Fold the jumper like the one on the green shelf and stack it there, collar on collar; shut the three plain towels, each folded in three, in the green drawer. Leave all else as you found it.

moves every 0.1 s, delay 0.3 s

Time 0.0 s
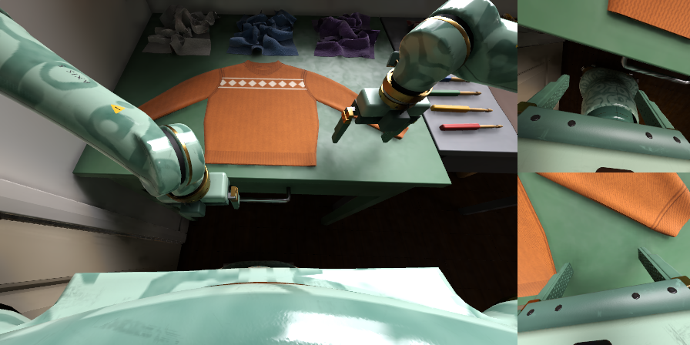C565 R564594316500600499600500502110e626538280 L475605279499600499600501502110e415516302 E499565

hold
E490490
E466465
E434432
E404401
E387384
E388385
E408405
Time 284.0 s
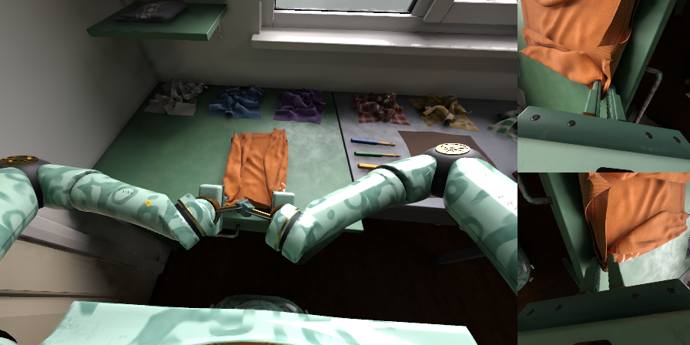C554 R516622307497583556504444583013e585565299 L477623311508583555492556417011e402568294 E503555

hold
hold
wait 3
R500499499 L500499498500500499500
R499499494497500500500 L500499494497500499500
R499499489493500501503 L500500489493500500500
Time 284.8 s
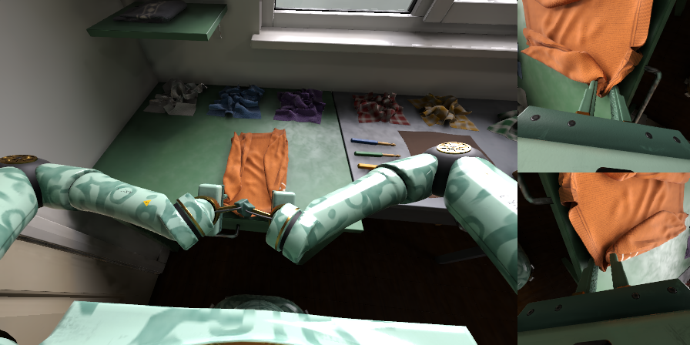C554 R516621306497583556504444583022e585564299 L477622311508583555492556417022e402567294 E503555

R499498485489500501500 L500498485489500500500
R499496483486499501500 L500496483486499500503
R499492487484499500500 L499493486485499500500
R500488491484500500500 L499489491484499501500
R502481494484501500500 L498481495484498502500
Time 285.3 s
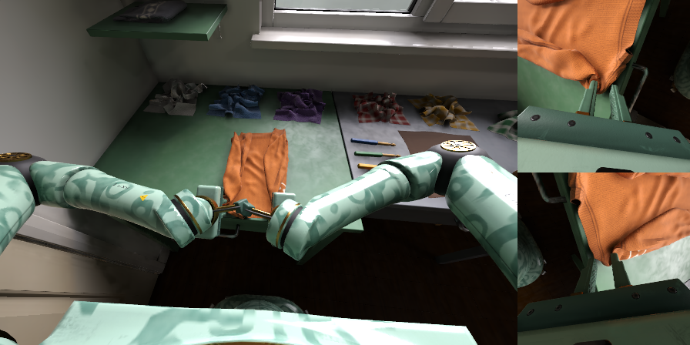C554 R515621301496589545505455589025e585563299 L477621306509589545493545411022e402566295 E503555

R504476496485502499504 L497475496484498502503
R505478499487502499500 L496477498487495502500
R506484501491501499500 L494484501491490501500
R509488504494500500500 L492488505494487500500
R511491508496500500503 L490490509496485500503
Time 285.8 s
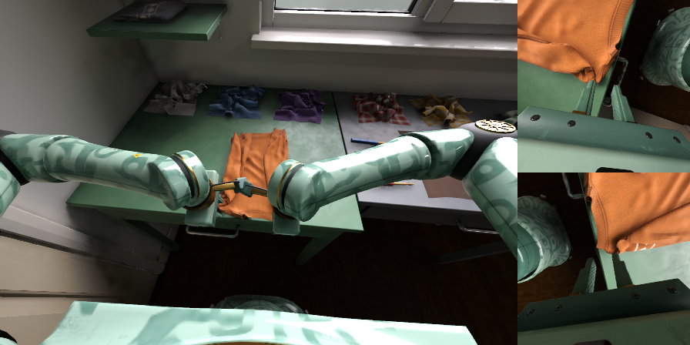C554 R516612298497598519506482598029e588554301 L476612302506598518496518402028e401556298 E503555

R514491512497500499500 L489491512497484500500
R516492514497500499500 L488492514497485500500
R516493516497500499500 L487493516496485500500
R516494517497500499503 L487493517496485500503
R517495519497500499500 L486494518497485500500
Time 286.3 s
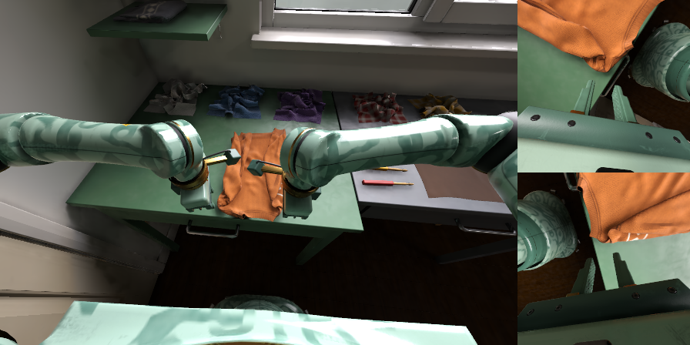C554 R522606302498600509506491599032e595549300 L471606306502599510522509403031e398548298 E503555

R516495519497500499500 L487496518497485500500
R514496518497500499500 L489497518497484500500
R513498517498500499500 L490497516497484500500
R511499516499500500500 L492498514498484500500
R509499515499500500503e503504497 L493499514499484500503
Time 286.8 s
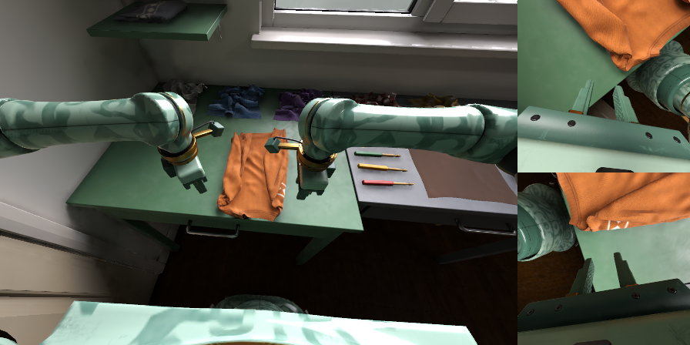C554 R531603312500600502506498600035e602546297 L464604316500600503549503413034e394544296 E503555

R508499515 L494500513500485500500
R508500515 L495500513500485500500
R507500515 L495499513500484500500
R507499515 L495499513500484500500
R507499515 L495500512500485500500
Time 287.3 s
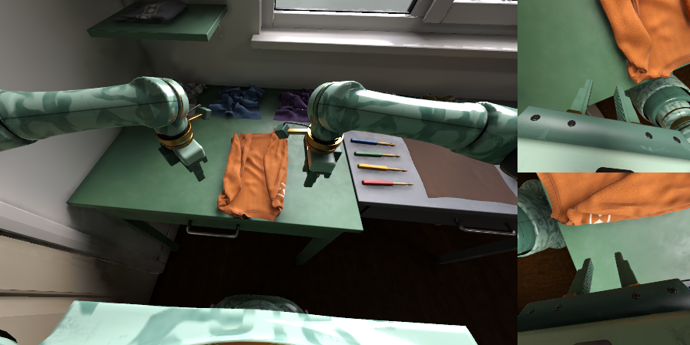C554 R536603321500600499506501600038e604547295 L460604324500600501572500431037e394542295 E503555

R507499515 L495499513500484500500
R506500515 L496499513501484500500
R505500515 L496499512501484500500
R505499515 L496500512500484500500
R505499515501500500503 L497500512500485500500
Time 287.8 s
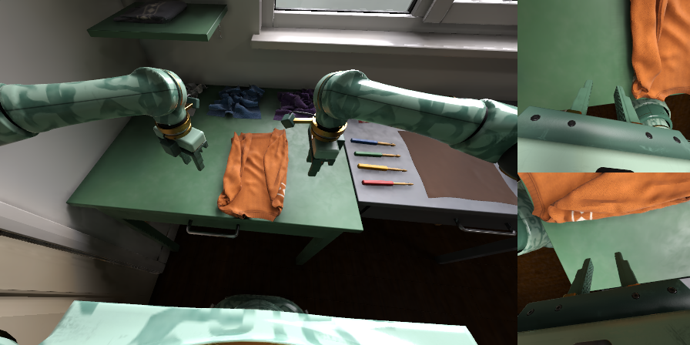C555 R540603329500600499506501600038e604548295 L457603331499600500590501455037e394541296 E503555

R504499515 L498499511500485500500
R503500514 L499499511500485499500
R502499511 L499499509500487499500
R501499508 L499499506501491500500
R500499504500500500500 L499499503
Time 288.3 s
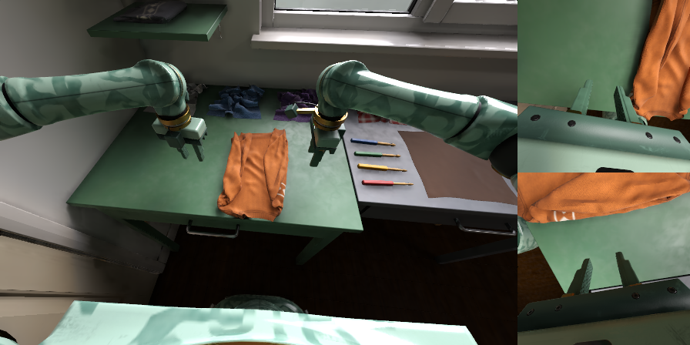C555 R542603338500600500506500600041e602548296 L455604338499600500599501483037e396540298 E503555

L500499501500499500500
hold
hold
L500500499
B502500500
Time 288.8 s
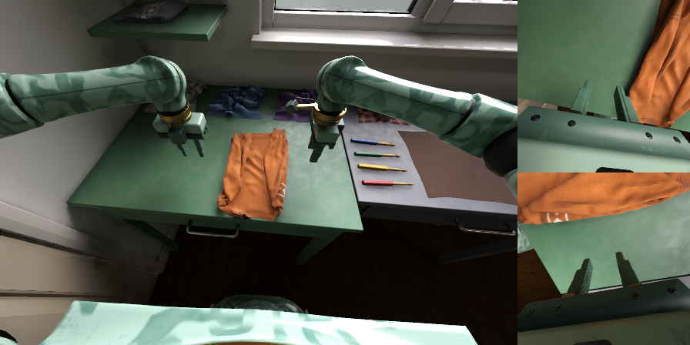C554 R543603341500600500506500600041e600548297 L455603340500600500600500495037e397539298 E503555

B505500500
B508501500
B511501500
B514501500
B516502500
B518502500
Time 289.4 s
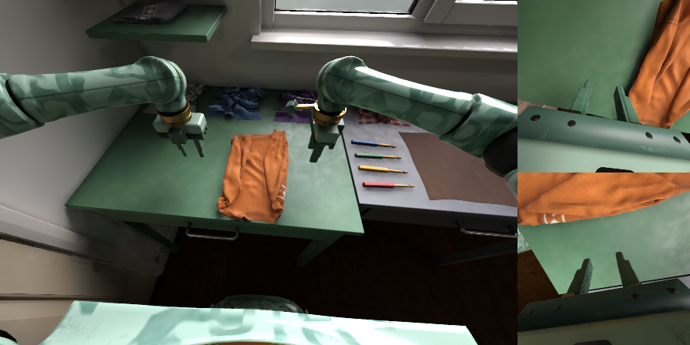C554 R542603341500600500506500600041e600548296 L455604340500600500600500495037e397539298 E503555

R500500500 B520502500
B521502500
B521502500
L500499499 B521502500
B520502500
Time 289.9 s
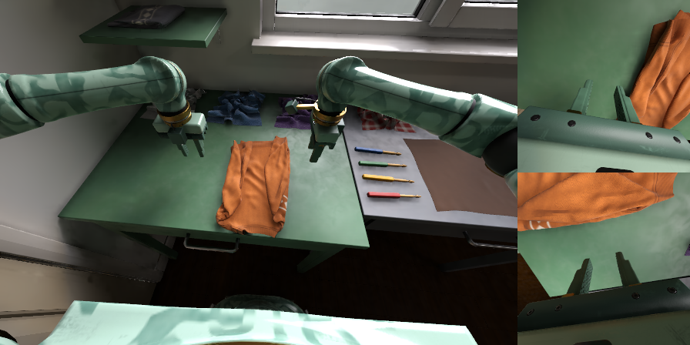C554 R543604341500600500506500600041e601548296 L455604340500600500600500495037e397539297 E503555

B519501500
B517501500
B514501500
B511501500
B508501500
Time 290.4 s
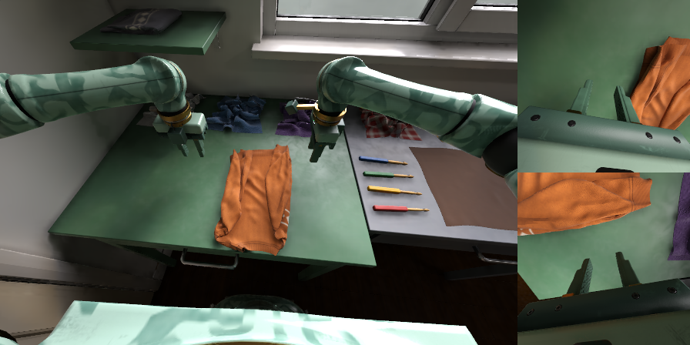C555 R543604341500600500506500600041e601548296 L455604340500600500600500495037e397539297 E503555

B505501500
hold
hold
hold
hold
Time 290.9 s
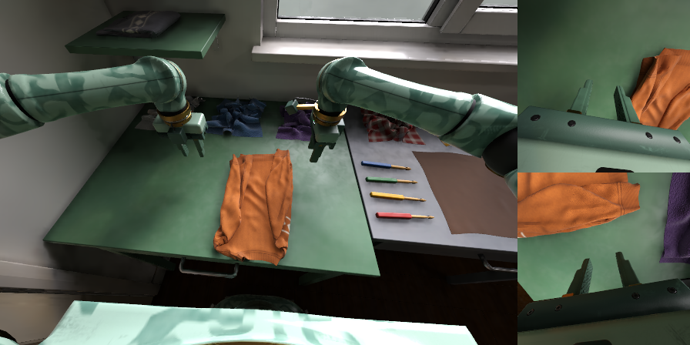C555 R543604341500600500506500600041e601548297 L455604340500600500600500495037e397539298 E503555

R499500501500503500500 L502500500
R497501503500507500500 L503501501
R495503505500512500500 L505501502
R494504506500515500503 L507502503
R494504506500516500500 L508502503
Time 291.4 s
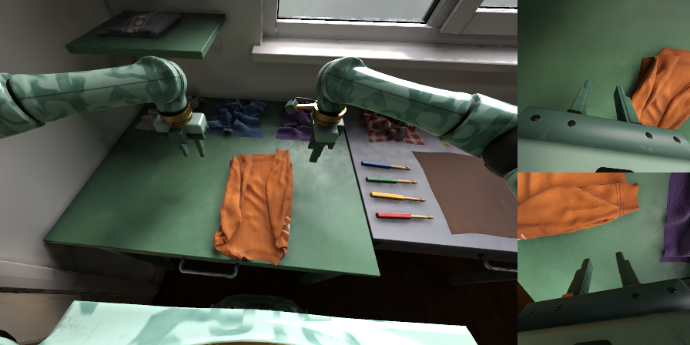C554 R542604341500600500509500600041e600548297 L456604340500600500600500495037e397539298 E503555

R493503506500516500505 L508502503
R493503506500515500500 L507502503
R493504507501516500500 L507502503
R494504507501516500500 L508502503
R494504506500516501503 L508502503
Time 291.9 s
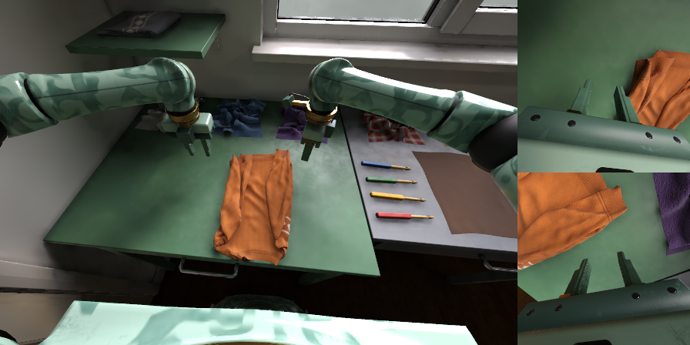C554 R539606344500600499536500593046e596548299 L459605342500600500600501495037e401540301 E503555

R493504506500516501500 L507502503
R493504506500515500500 L507502502
R493503506500516500500 L508502503
R494504506500516500503 L508502503
R493504507500516500500 L508502503
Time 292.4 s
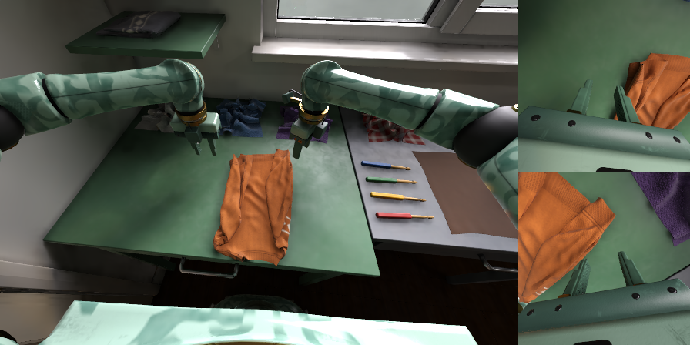C555 R535609348500600500562500578049e591548301 L463606344499600500600501494037e405541303 E503555

R493504507500516500500 L507502503
R493503506501515500500 L507502503
R494504506501515500503 L508502503
R494504506500516500500 L508502503
R493504506500516500500 L508502503500500499500
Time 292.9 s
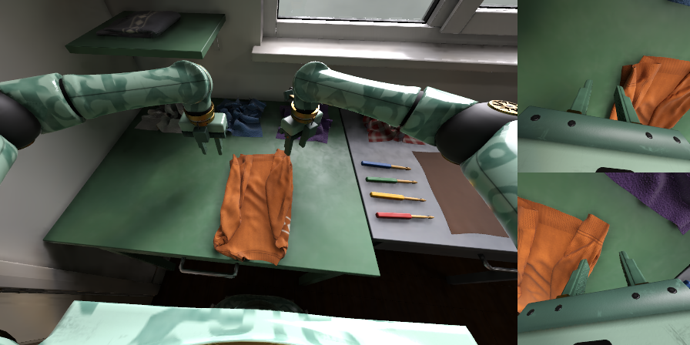C555 R532611352500600499583500556052e585548303 L467608346499600500600501495037e409542305 E503555

R492503507500516501500 L507502503
R494503507501516501504 L507502503500500500500
R494504506501516500500 L508502503
R494504506500515500500 L507502503
R493504506500515500500 L507502503
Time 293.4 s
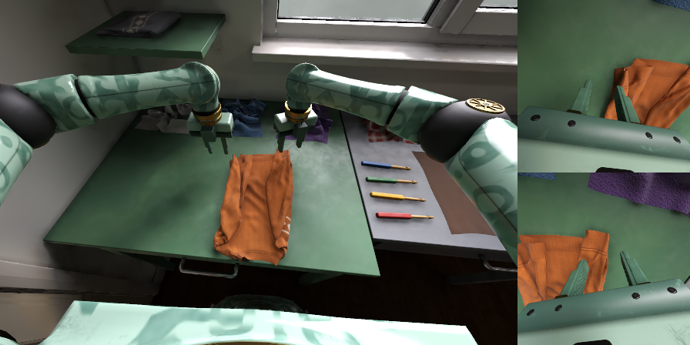C555 R528613356500600500596500529059e579548305 L471609348500600500600500495037e413543307 E503555

R493504506500515500500 L507502503
R495503505500513500500 L506501502
R496501503500509500503 L505500501
R498500502501505500500
hold
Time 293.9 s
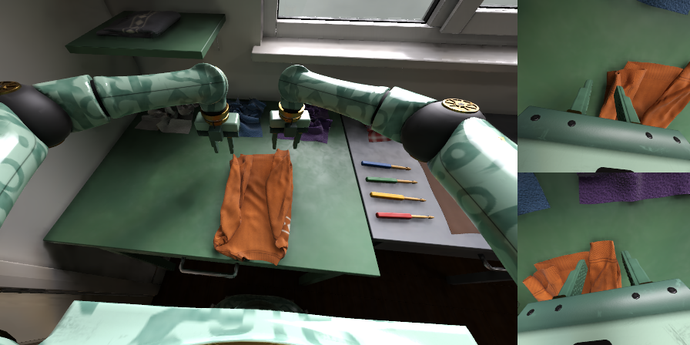C555 R525616359500600499600500501059e572549306 L475611350500600500600500494037e417544308 E503555

hold
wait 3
R500502500
R500504501500500500503
R500507502
R501508503
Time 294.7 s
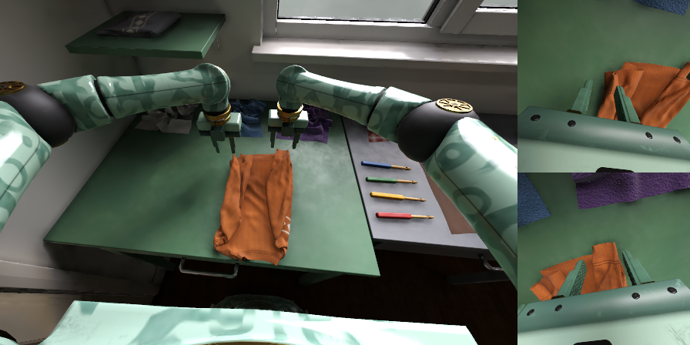C555 R524616360500600500600500494062e571549306 L476611350500600500600500494037e418544309 E503555

R500509502
R500509501500500501500
R500510499
R500510499500500500500
R500508500
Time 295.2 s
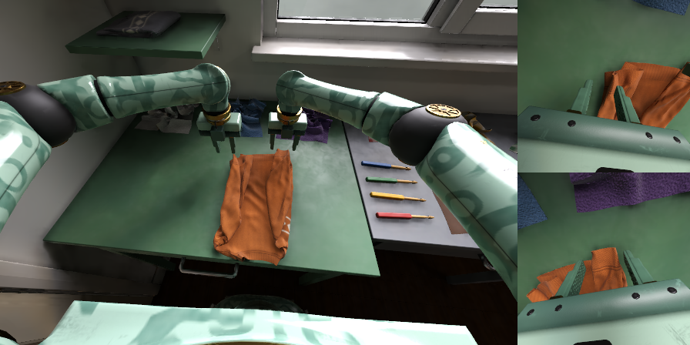C555 R524621362500600500600500495065e568552306 L476611350500600500600500494037e418544309 E503555

R500505500
R500502499
hold
hold
R500500500
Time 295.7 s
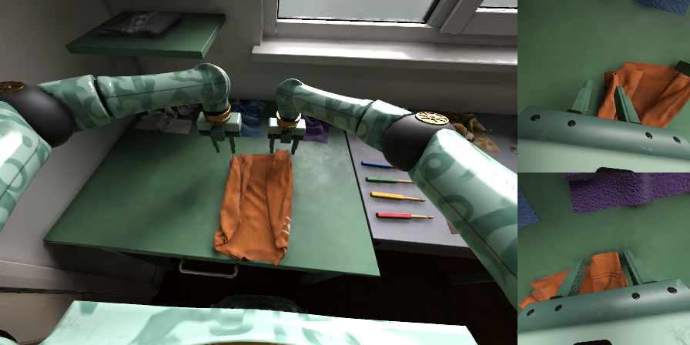C555 R524625362500600500600500494065e567554305 L476611350500600500600500494037e418544309 E503555

hold
hold
R500499499500500500488
R500499498500500500477
R500499498
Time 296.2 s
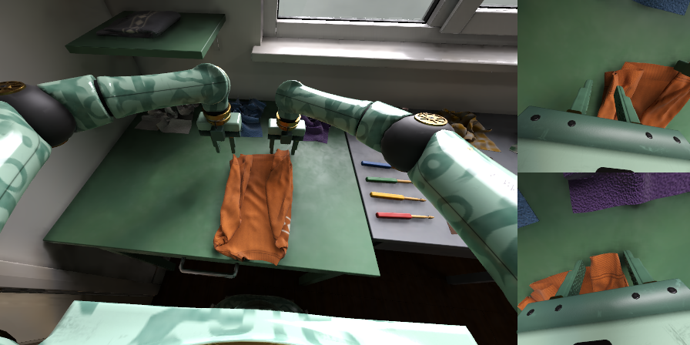C555 R524625362500600500600500495065e567554305 L476611350500600500600500494037e418544309 E503555

R500499498500500500490
hold
R500499498500500500490
R500499498500500500490
R500499498500500500490
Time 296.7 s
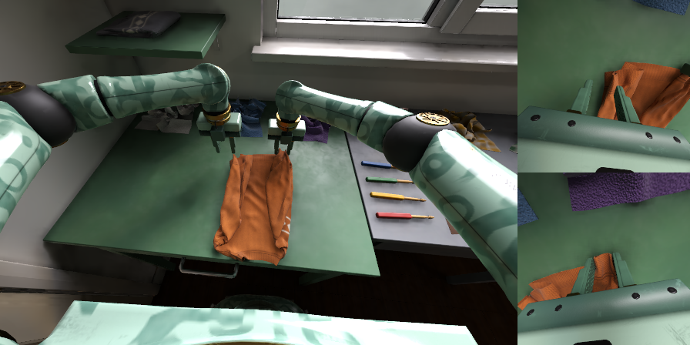C555 R524625361500600500600500495032e567554305 L476611350500600500600500494037e418544309 E503555

hold
R500500498500500500490
R500500498500500500494
R500500498500500500495
hold
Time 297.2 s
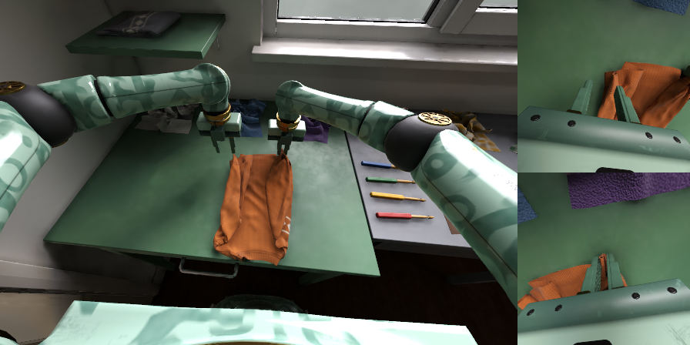C555 R524625360500600500600500495010e568554305 L476611350500600500600500494037e418544309 E503555

R500499499
hold
R500499499500500500490
hold
hold
R500496500 L496500499
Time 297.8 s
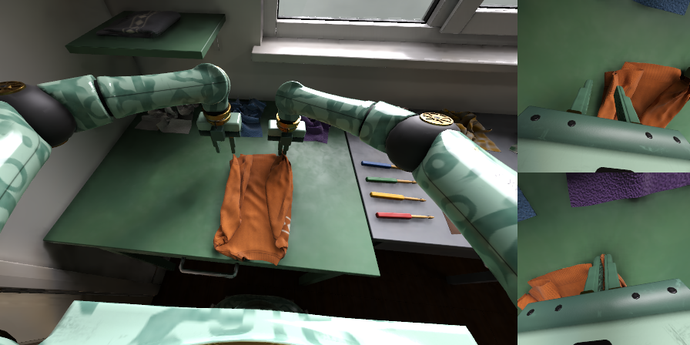C555 R524625360500600500600500495005e569554305 L476611350500600500600500494037e418544309 E503555

R500491500501499500500 L493500498
R498487499 L490499497
R497485499500498500500 L489499497
R496487498500496500500 L491499498
R495489497500495500500 L495500499
R493492494500493500500
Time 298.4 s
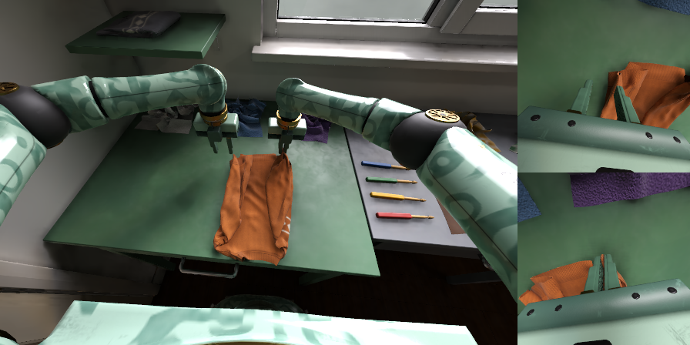C554 R523621360500600500600500496005e570552305 L473611350500600500600500494037e415544307 E503555

R490493491500491500500
R489495489500490500500
R489496489500490500500
R490500490500491500500
R490504491500492500500
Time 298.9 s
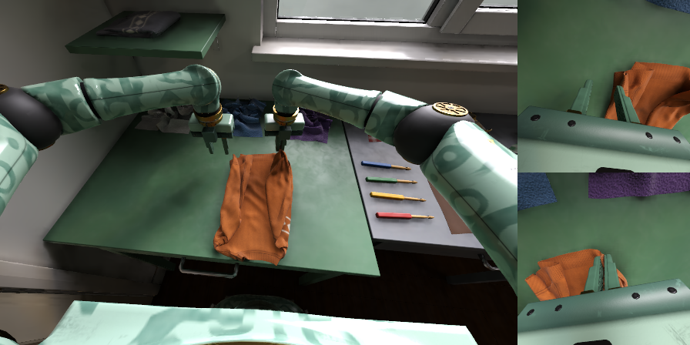C555 R520617358500600500600500507005e570550306 L471611349500600500600500494037e414544307 E503555

R491508491500493500500
R492511492500493500500
R494511494500494500500
R497508496500496500500
R499504497
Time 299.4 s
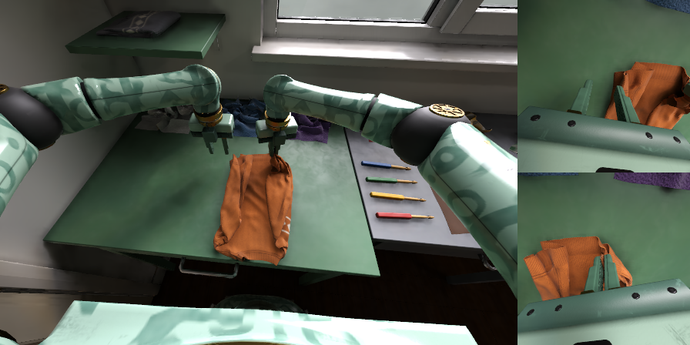C555 R515619352500600500597500524005e569552305 L471611349500600500600500494037e414544307 E503555

hold
hold
hold
R500498501500501500500
R501496503500503500500
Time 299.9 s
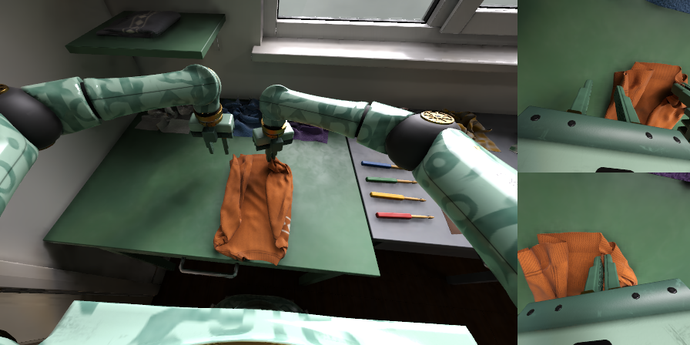C554 R513622351500600500596500529005e569554305 L471611349500600500600500494037e414544307 E503555

R502495504500505500500
R503495505500507500500
R503496505500507500500
R502497505500507500500
R502500504500507500500
R502502504500507500500
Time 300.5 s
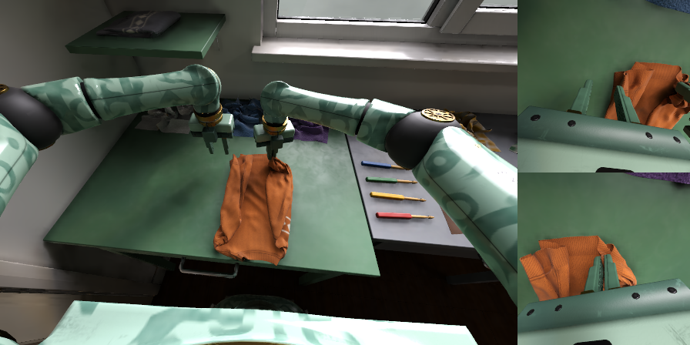C555 R514620352500600500598500522005e568553305 L471611349500600500600500494037e414544307 E503555

R502504504500506500500
R502505503500506500500
R502506502501505500500
R501505502501504500500
hold
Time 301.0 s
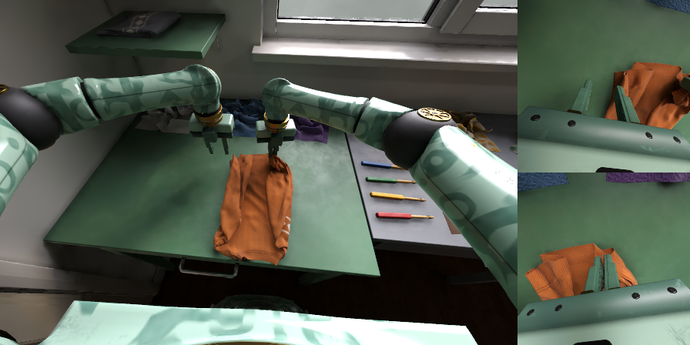C555 R515621355500600500600500509005e566553306 L471611349500600500600500494037e414544307 E503555

R500500500
hold
hold
R500499499499500501510
R500499499499500501521e500496501
R500498499500500500500
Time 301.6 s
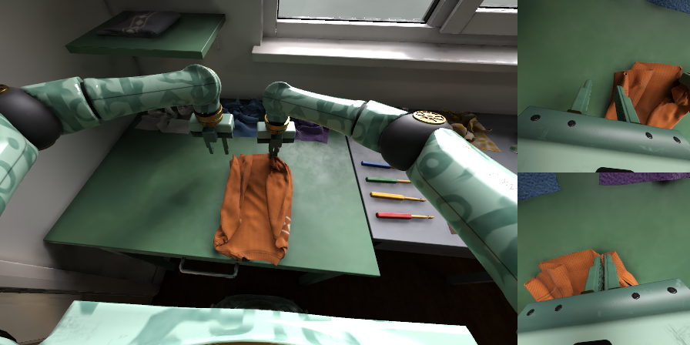C554 R516623356500600500600500503005e566554305 L471611349500600500600500494037e414544307 E503555

R500498499500500500513
R500498500
R501498500
hold
hold
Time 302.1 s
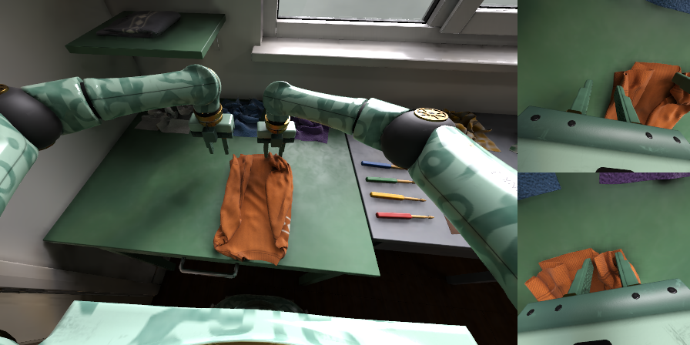C554 R516623356500600500600500503039e566552306 L471611349500600500600500494037e414544307 E503555

hold
R500492499
R499483499
R500475500
R500472499501500499500
